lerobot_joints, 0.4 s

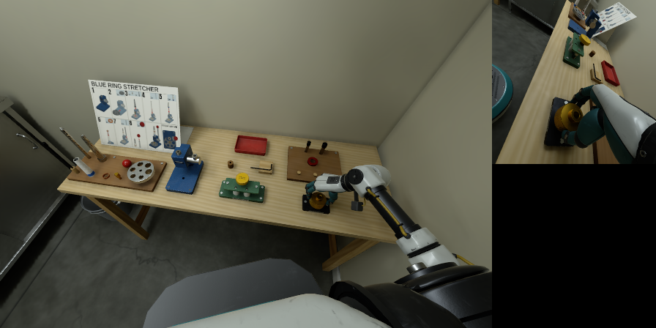R joints -8 44 100 70 -64 -50, 368 -364 850, -1 -1 -100, 63 78 -1, 52, tips 14 13 124, 24 80 125, 7 80 125, -10 40 63, -21 39 57. Torso joints 448. Base. Camera 63 -21 1543, 60 -12 -79, -20 -98 0
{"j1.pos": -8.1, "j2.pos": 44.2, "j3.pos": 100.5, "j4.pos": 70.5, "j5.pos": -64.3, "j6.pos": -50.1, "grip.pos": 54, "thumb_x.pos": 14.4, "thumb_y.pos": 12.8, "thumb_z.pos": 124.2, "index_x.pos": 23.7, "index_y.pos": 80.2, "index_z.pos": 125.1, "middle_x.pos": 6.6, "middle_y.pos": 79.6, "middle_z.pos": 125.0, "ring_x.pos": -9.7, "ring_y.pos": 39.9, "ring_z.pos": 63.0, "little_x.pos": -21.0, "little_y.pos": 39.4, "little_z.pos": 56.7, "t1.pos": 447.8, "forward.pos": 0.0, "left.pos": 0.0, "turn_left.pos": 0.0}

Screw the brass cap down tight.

{"j1.pos": -17.8, "j2.pos": 36.8, "j3.pos": 110.3, "j4.pos": 34.0, "j5.pos": -52.0, "j6.pos": 1.6, "grip.pos": 39, "thumb_x.pos": 15.6, "thumb_y.pos": 26.7, "thumb_z.pos": 123.2, "index_x.pos": 22.7, "index_y.pos": 71.3, "index_z.pos": 124.9, "middle_x.pos": 5.6, "middle_y.pos": 70.6, "middle_z.pos": 124.0, "ring_x.pos": -9.6, "ring_y.pos": 39.9, "ring_z.pos": 59.0, "little_x.pos": -20.7, "little_y.pos": 39.5, "little_z.pos": 54.0, "t1.pos": 447.8, "forward.pos": 0.0, "left.pos": -0.1, "turn_left.pos": 0.0}
